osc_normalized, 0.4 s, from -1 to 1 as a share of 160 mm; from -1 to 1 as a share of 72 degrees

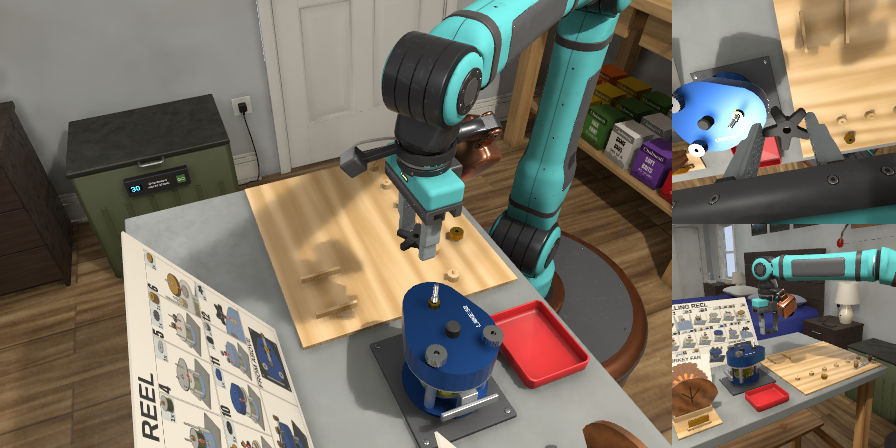R 501 267 1040, 0 -1 -100, 3 -100 1, 47. Camera 750 708 1510, -22 -71 -66, -94 33 -4

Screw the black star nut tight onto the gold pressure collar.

[0.007, 0.265, -0.003, -0.006, 0.000, 0.145, 0.31]
